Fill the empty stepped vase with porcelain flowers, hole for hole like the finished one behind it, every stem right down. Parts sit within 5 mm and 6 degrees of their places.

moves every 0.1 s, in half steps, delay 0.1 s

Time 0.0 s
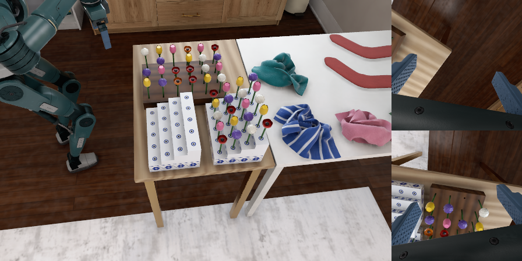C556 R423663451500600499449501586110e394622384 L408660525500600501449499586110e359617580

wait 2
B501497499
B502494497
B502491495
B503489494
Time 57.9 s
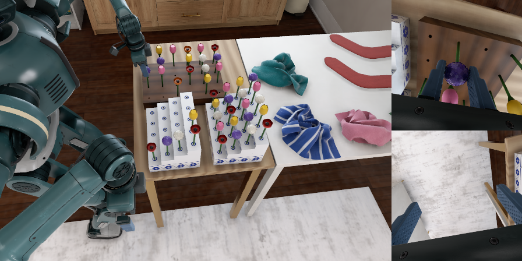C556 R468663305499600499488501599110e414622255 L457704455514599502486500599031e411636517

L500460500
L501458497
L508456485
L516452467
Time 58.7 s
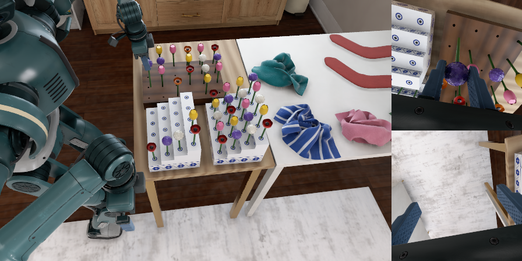C556 R468663305499600499488501599110e414621255 L463686442514599502486500599031e426627510

L547476401
L548480403
L552482401
L551484403
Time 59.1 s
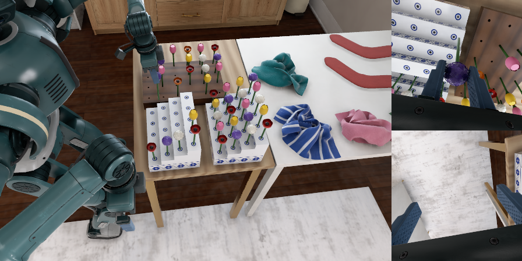C556 R468663305499600499488501599110e414621255 L473680421513599502486499599031e445623491

L553486402
L552488405
L551492408
L547496417
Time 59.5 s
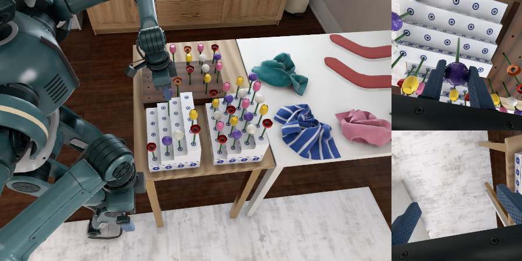C556 R468663305499600499488501599110e414621255 L485677399513599502486499599031e457622470

L536504436
L525512458
L515522481
L506526495500500500500
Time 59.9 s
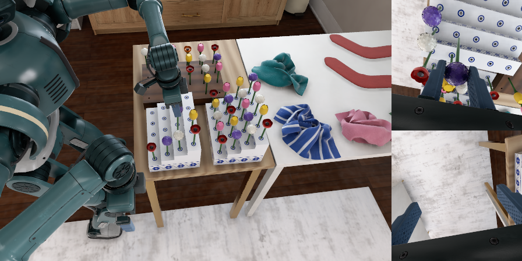C556 R468663305499600499488501599110e414621255 L493678385514599502486500599031e461622455

L501518502
hold
hold
L500500500
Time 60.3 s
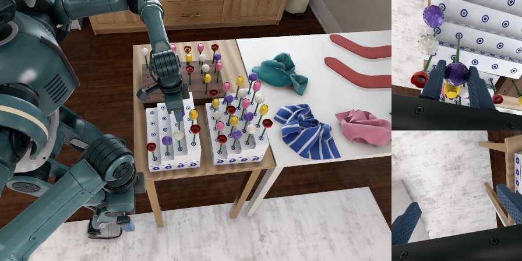C556 R468663305499600499488501599110e414621255 L493681384514599502486500599031e461624454

hold
L500504500
L497508499
L497512499
L500512500
L500512500
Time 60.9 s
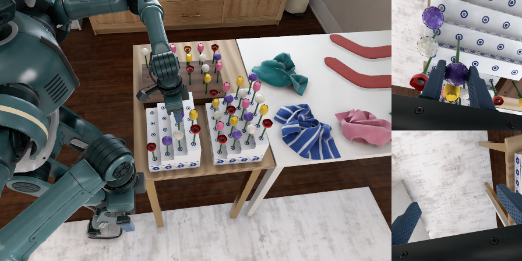C556 R468663305499600499488500599110e414621255 L493683384514599502486500599031e461625454

L500510500
L500510500
L500512500
L500512500
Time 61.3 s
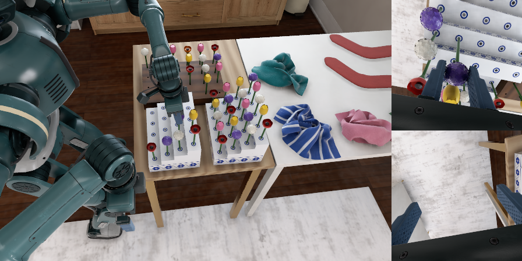C556 R468663305499600499488500599110e414621255 L493685384514599502486499599031e461626454

L500512500
L500510500
L501510502
L503512501
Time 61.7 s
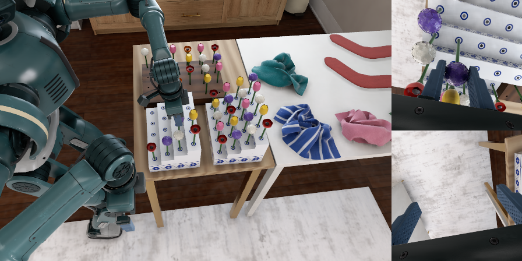C556 R468663305499600499488501599110e414621255 L493688384514599502486500599031e462628454

L503512501
L500512500
L500512500
L500512500
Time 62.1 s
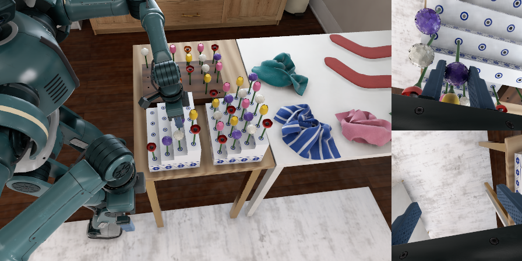C556 R468663305499600499488501599110e414621255 L493691384514599502486499599031e462629454

L502510499
L502510499
L500500500500500500510
L500498500500500500507
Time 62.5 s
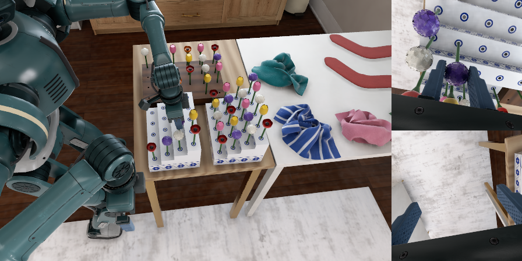C556 R468663305499600499488501599110e414621255 L493693384514599503486499599031e462630454

hold
hold
hold
hold
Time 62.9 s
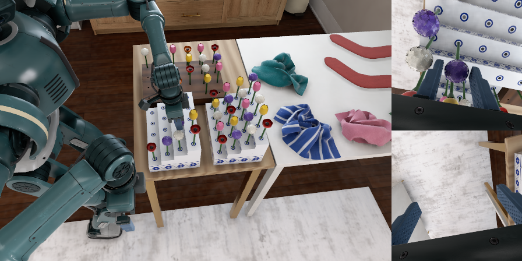C556 R468663305499600499488501599110e414621255 L493692384514599503486499599038e462630454

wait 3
L500468500
L500438504
L502424517
L504430534
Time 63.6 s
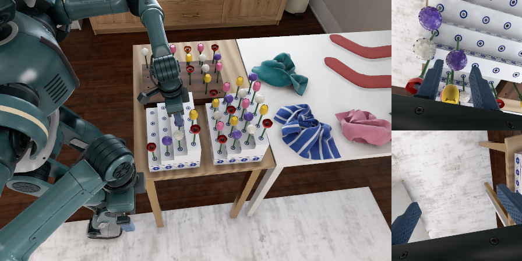C556 R468663305499600499488500599110e414621255 L493684385514599503486499599038e461626454

L509454565
L512484593
L515504607
L515518607
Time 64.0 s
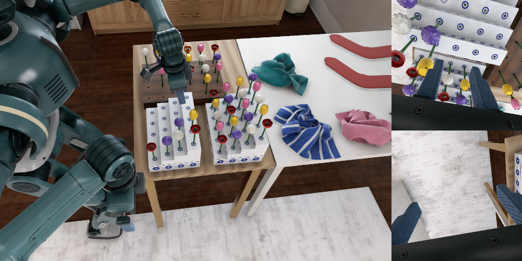C556 R468663305499600499488500599110e414622255 L495676401514599502486500599038e458622466

L518526603500500500500
L522530603
L529532600
L539534597
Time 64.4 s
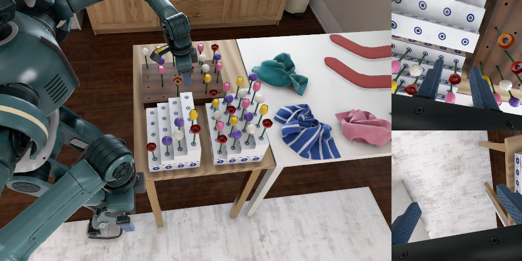C556 R468663305499600499488500599110e414622255 L500681424514599502486500599038e451626483

L552536586
L561540579
L561540565
L556538552
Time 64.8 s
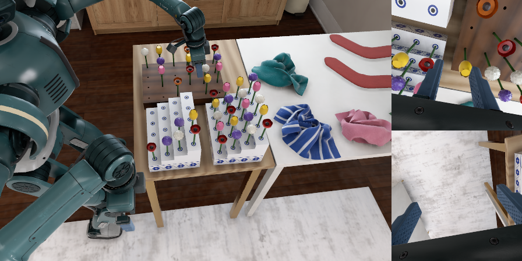C556 R468663305499600499488500599110e414622255 L511690442513599502486500599038e447631490

L539532532499500498500
L519526515
L507516505
hold
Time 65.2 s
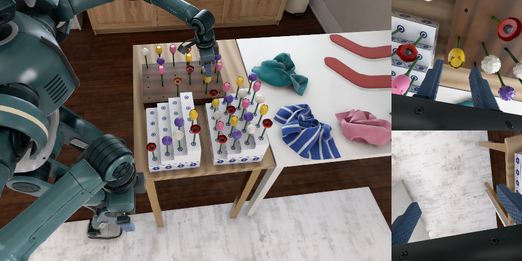C556 R468663305499600499488501599110e414622255 L518696448514599502486500599038e448635489

hold
hold
hold
L500522500
L500546500
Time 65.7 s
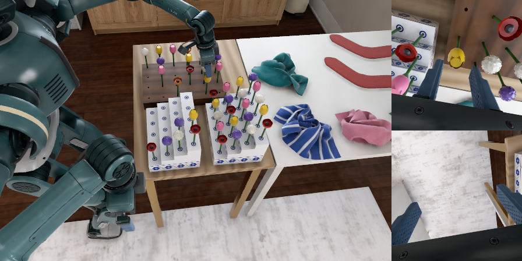C556 R468663305499600499488501599110e414621255 L518697448514599502486500599038e448635489

L499552498
L500540500
L500524500500502500500
hold
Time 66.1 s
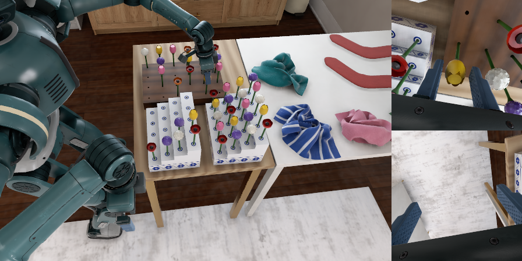C556 R468663305499600499488501599110e414621255 L518706448514599502486500599038e449639488

L500500500500500500500
L500500500500500500481
hold
hold
hold
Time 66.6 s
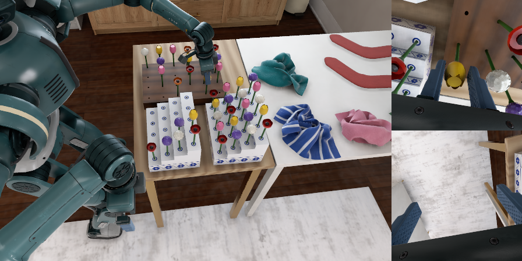C556 R468663305499600499488501599110e414621255 L518707448514599502487500599029e449640488

hold
hold
L500484500
L500468500
L500460500
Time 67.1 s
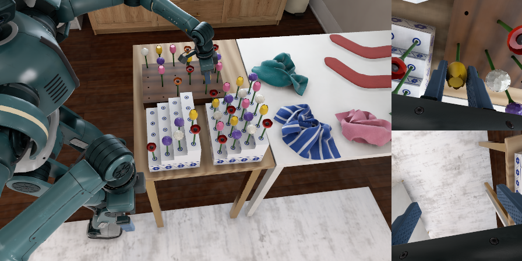C556 R468663305499600499488501599110e414621255 L518706448514599502487500599027e449639488

L500462500
L500464500e499474503
L500458500e499476503
Re500500500 L496440497e498472501
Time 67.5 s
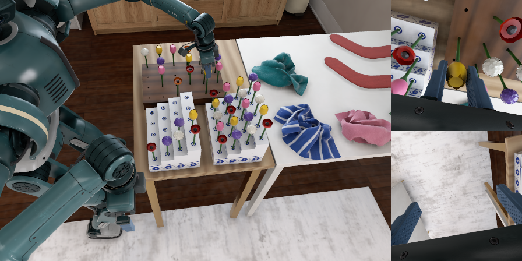C556 R468663305499600499488501599110e414621255 L518697448514599502487500599027e448635489

L492424493
L478418475
L461422455
L448438439
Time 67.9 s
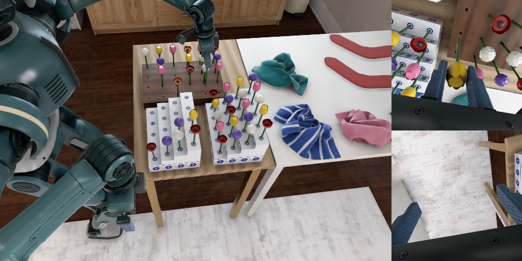C556 R468663305499600499488501599110e414621255 L516682446514599501487500599027e448628489

L438454429
L432470422
L434478422
L436486416
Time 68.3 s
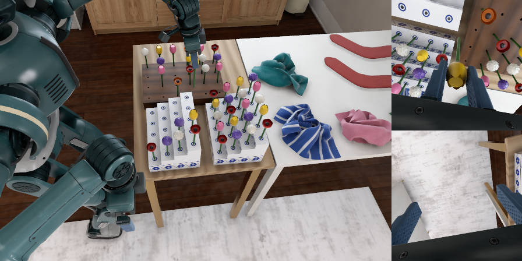C556 R468663305499600499488501599110e414621255 L503671431514599502487500599027e448622488

L439494413
L446504409
L453512405e529490440
L462524405
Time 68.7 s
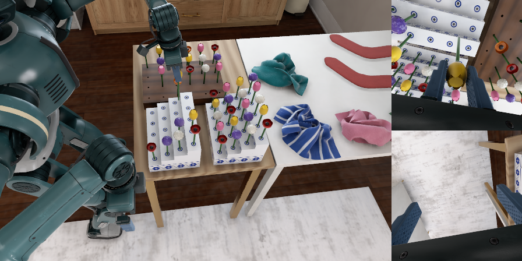C556 R468663305499600499488501599110e414621255 L490670412514599502486500599027e452620480

L471532405
L477540408
L482542419
L488542443
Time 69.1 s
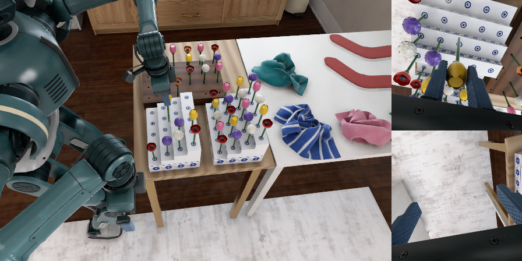C556 R468663305499600499488501599110e414621255 L483676392514599502487500599027e459621464

L493540465500500500500
L496536484
L500530496
L500518500
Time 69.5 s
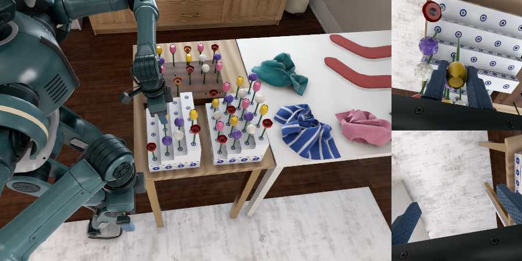C556 R468663305499600499488501599110e414621255 L481685383514599502486500599027e461625455

hold
hold
hold
L500502500
L502506499
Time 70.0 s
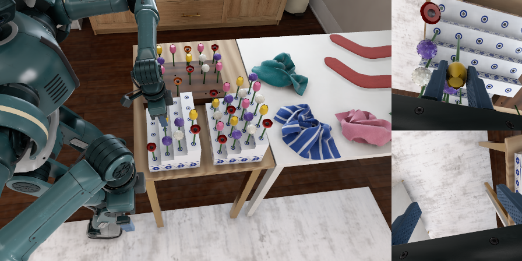C556 R468663305499600499488501599110e414621255 L481688383514599502487500599027e461626456

L502510499
L500512500
L500512500
L500512500
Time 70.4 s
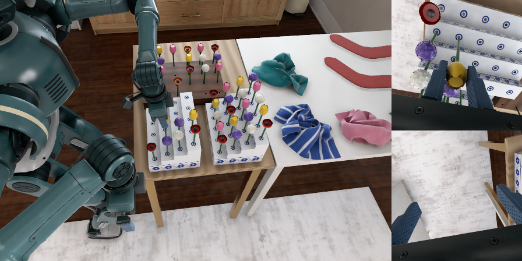C556 R468663305499600499488500599110e414621255 L482690383514599502487500599027e461627455

L500510500
L500510500
L500510500
L500512500
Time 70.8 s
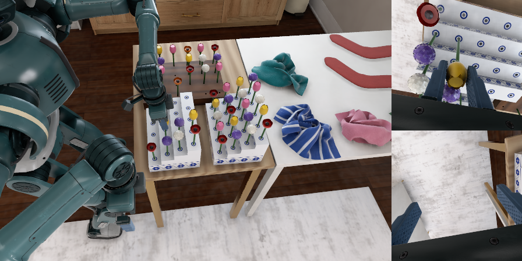C556 R468663305499600499488500599110e414621255 L481692383514599502487500599027e461628455

L500512500
L500512500
L501512502
L503512501
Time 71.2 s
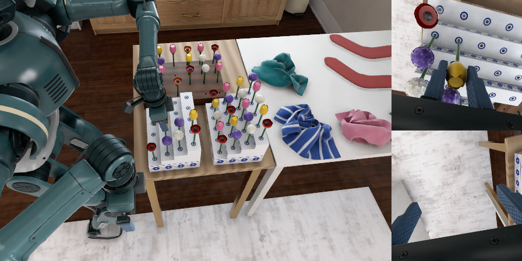C556 R468663305499600499488501599110e414621255 L481695383514599502487500599027e462630455

L503510501
L500510500
L500512500
L500512500
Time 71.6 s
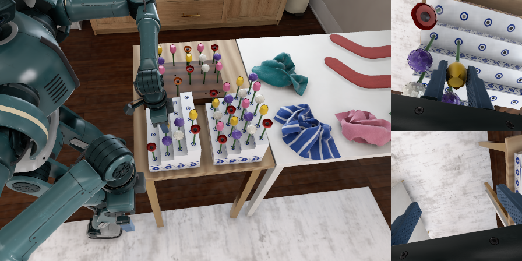C556 R468663305499600499488501599110e414621255 L482697383514599502487500599027e462631455

L503510501
L503510501500500500510
L500508500500500500507
hold
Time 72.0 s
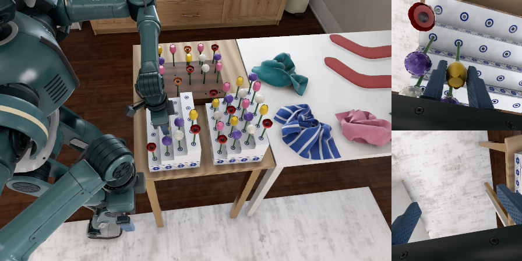C556 R468663305499600499488501599110e414621255 L482700383514599502487500599033e462632455

hold
hold
hold
L500468500
L499438503500500500505
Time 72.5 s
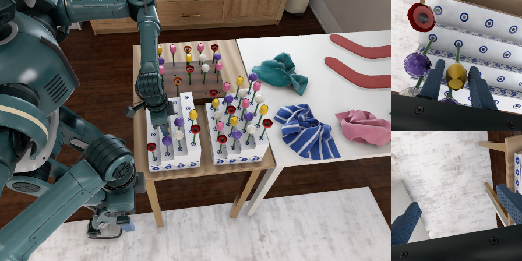C556 R468663305499600499488501599110e414621255 L482699383514599502487500599035e462633455

L498428517
L496438536
L492458567
L488482594
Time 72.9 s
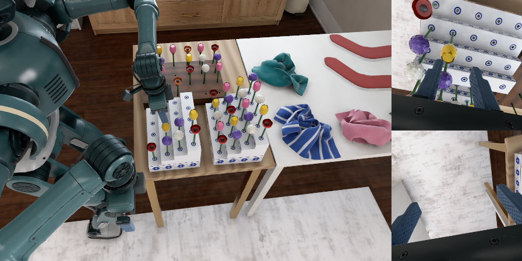C556 R468663305499600499488500599110e414621255 L481685388514599502487500599040e460625459

L487500608
L486512611
L487518608e447504598
L486520607
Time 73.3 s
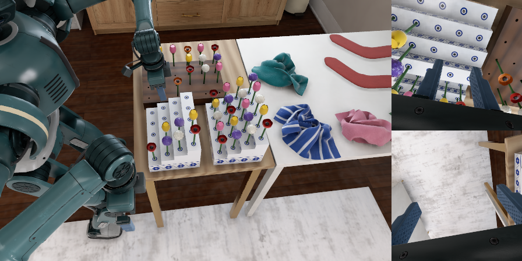C556 R468663305499600500488500599110e414622255 L478685412514599501487500599040e453625481

L486518607
L486518607
L485518609
L484518608
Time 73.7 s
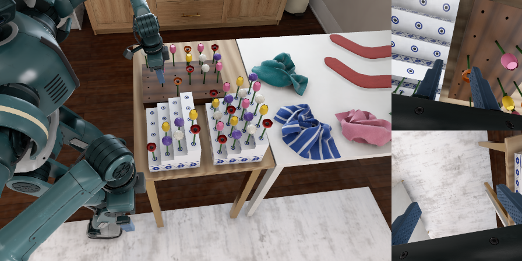C556 R468663305499600500488500599110e414622255 L475689435514599501487501599040e438627500

L487520597
L489522582502500499500e433504540
L493522556e453504527
L497520529
